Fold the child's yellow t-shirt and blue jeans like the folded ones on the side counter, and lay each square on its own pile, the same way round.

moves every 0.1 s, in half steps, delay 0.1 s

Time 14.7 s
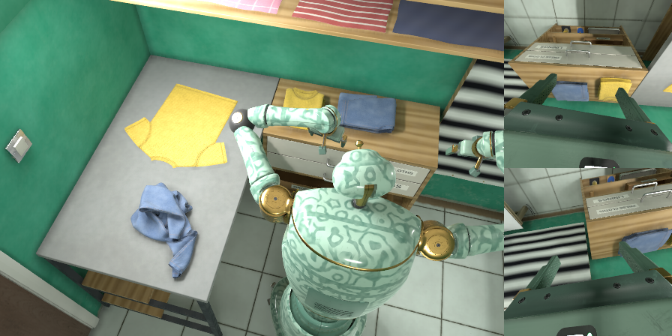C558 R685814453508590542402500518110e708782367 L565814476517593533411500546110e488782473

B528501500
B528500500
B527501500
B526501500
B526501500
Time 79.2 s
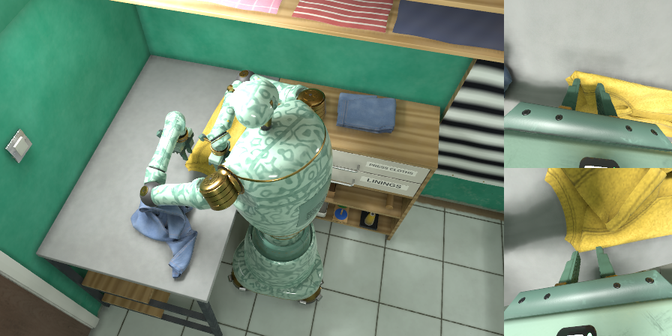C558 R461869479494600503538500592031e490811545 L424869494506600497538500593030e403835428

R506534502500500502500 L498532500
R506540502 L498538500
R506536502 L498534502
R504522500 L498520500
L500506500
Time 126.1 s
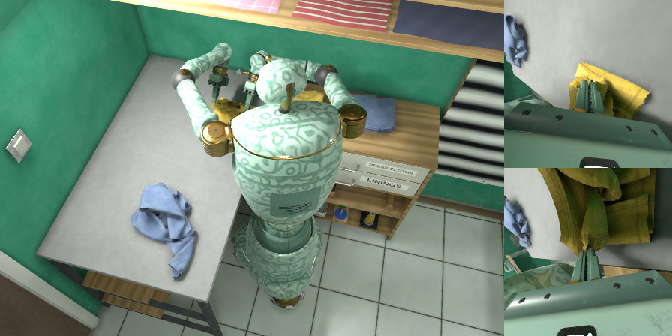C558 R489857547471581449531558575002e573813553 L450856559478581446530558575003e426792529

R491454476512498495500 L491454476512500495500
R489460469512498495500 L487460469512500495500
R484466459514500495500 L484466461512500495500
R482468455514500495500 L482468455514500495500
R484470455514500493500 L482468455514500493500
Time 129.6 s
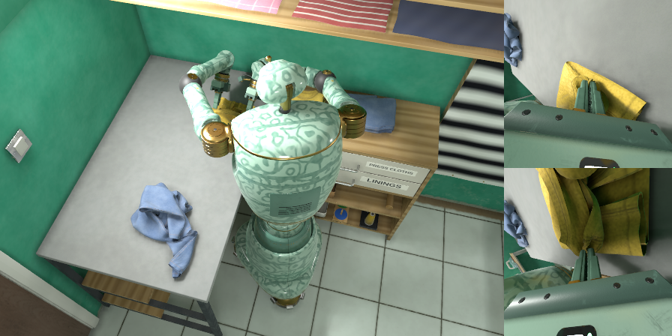C558 R489871549469577444529564571002e572821551 L451870561475576440529564571003e435803533

hold
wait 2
R500498500500500500510 L500498500500500500510
R502496502500500500509 L502498502500500498508
R502496502502500500500 L502496504502500498500
R502498504502500498505 L502498502502500498505
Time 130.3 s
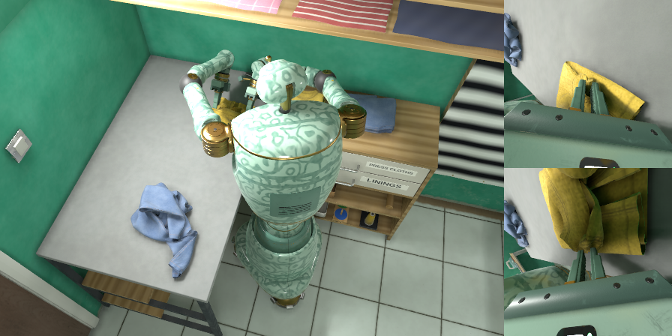C558 R490870549469577444529564572011e572820551 L451870562476577441529564571012e435803533

R502498502502500498500 L502498502502500498500
R502496502502500500511 L502498502502500500507
R502496502502500500500 L502496502504500500500
R502496504502500498512 L502496504504502498500
R504494506504500498500 L502494508504500498500
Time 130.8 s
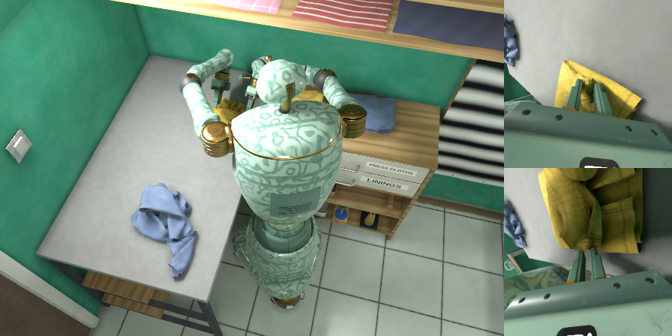C558 R490870550470578445530562573023e572819552 L451869563477579443530562573022e434802533

R506492510506500498500 L506492510504500498500
R507490514506500498500 L507490512506500496500
R505490514506500496500 L507490514508500496503
R505490512506500496500 L505490514508500498500
R505490512506500498503 L505490512506500498503
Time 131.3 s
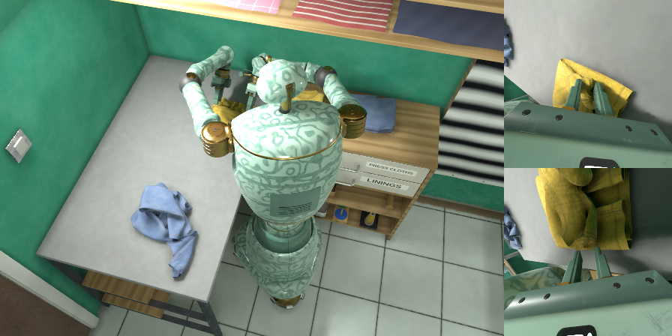C558 R491867554472582450531557576023e573816553 L453867567479582448531557576025e434801533

R507490512506500498500 L507490512506500496500
R505488512508500496503 L505488512508500496503
R504474508516500493500 L504474508514500495500
R502460502522500491504 L502458502520500491504
R500452500525500489500 L500450500525500489500
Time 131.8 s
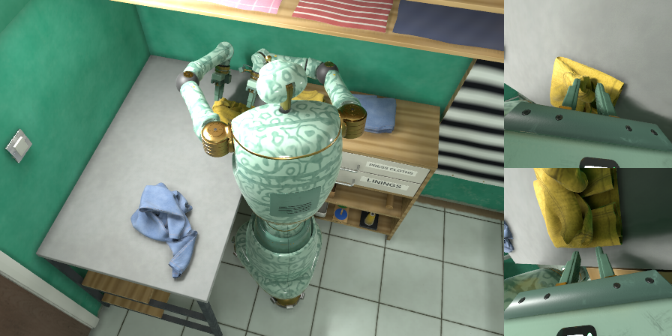C558 R493862557476589460534546582033e574809554 L454861569483589457534546582033e429798531

R500450500527500489503 L500450500527500489503
R502450500527500489500 L502450502527500489500
R502448500525500489504 L502450502525500489504
R502448500525500489500 L502448502525500489500
R502454500524500491500 L502452500523500489500
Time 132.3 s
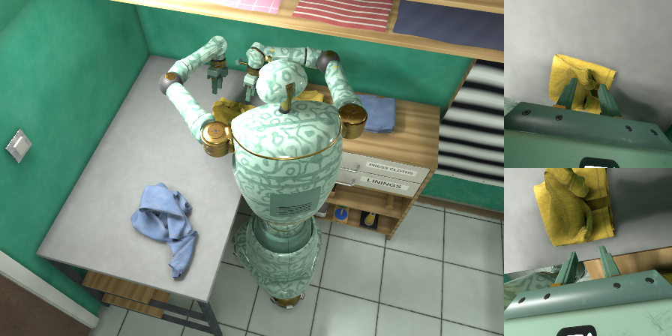C558 R493848558486598483537521590040e572795555 L454848570492598481538521590040e416791523

R500470500514500495500 L502470500514500493500
L500490500
hold
R502500500500500500500
hold
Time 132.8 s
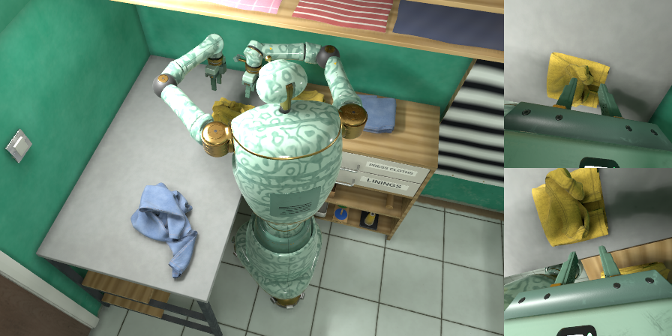C558 R493845558488599489538514592040e571791555 L454844570495599487538514591040e413790520

R502498498500498500503 L502498496500498500503
R510498496502488498500 L502498490502486500500
R518496495506476498500 L501498482504476500503
R522496493506470498500 L499498478506472500500
R524496491506470496503 L501498478506470500500
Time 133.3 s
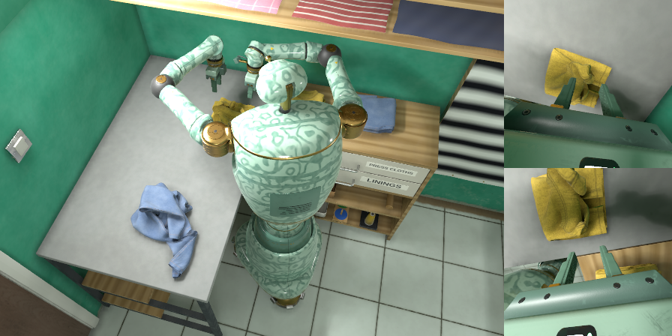C558 R496844557491599491524511597043e573789555 L455844567497599489524511596044e411789517

R524496493506470496500 L501498480504470500500
R524494495506470498500 L501498480504470500504
R524496493504470498500 L501498478504470500500
R522496493504470496504 L501498478504470500500
R522496495506472496500 L499498480504470500500
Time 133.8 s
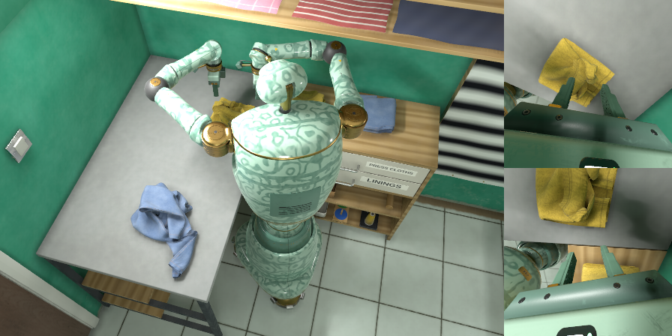C558 R503843556495600494495506600050e577785555 L455844562499600493495507600048e406787513

R522496493506472496503e514490499 L501498480506472500505
R524496493506470496500e516492499 L501498480506472500500
R524494493506470498500 L501496478504470500500
R522496493506472496500 L499498480504470500500
R522496495504472496500 L501500480504470500503
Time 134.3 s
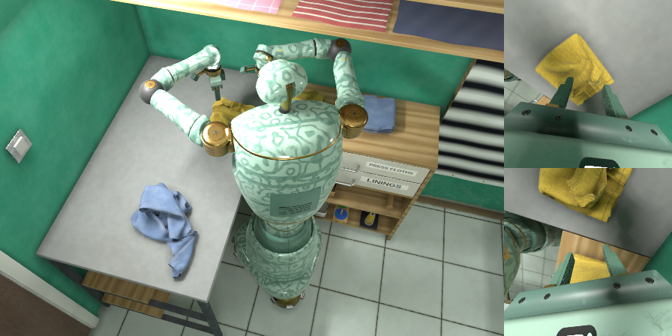C558 R509842554499600499468500595053e582782555 L455843557500600498468501595053e403785508

R518496495502470498500 L503508478502472500500
R514496495502470500503 L507518478500472500500
R510496494500472500500 L509522480500470500500
R510498494500470500500 L509524480500470500503
R510498494500470500500 L509522478500472500500
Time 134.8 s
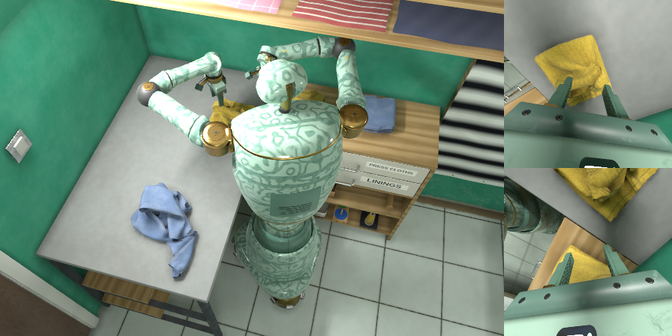C558 R513841553499600500443499582056e585779554 L456848551500600500443500582059e401786506

R512498495500472500500 L509522478500472500500
R510498494500472500500 L509524480500470500500
R510496494500470500503 L509524480500470500503
R510496496500470500500 L507524480500472500500
R512498497500472500500 L509522478500472500500
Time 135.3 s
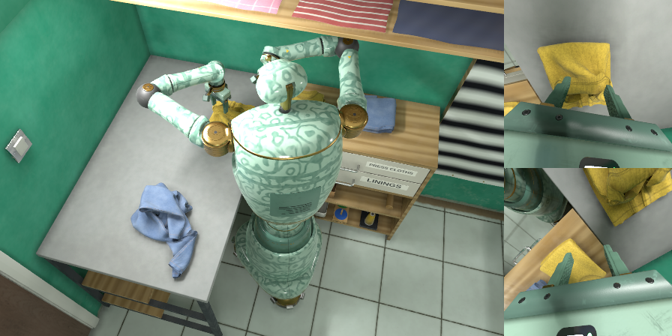C558 R516841552499600500422499563059e588778554 L459855546500600500423500563062e400787505

R512498495500472498500 L509522478498470500500
R510498494500472498500 L509522480500470500504
R510498494500470500500 L509524480500470500500
R510498494500472500500 L509522480500474500500
R506498496502484500500 L505512488500484500500
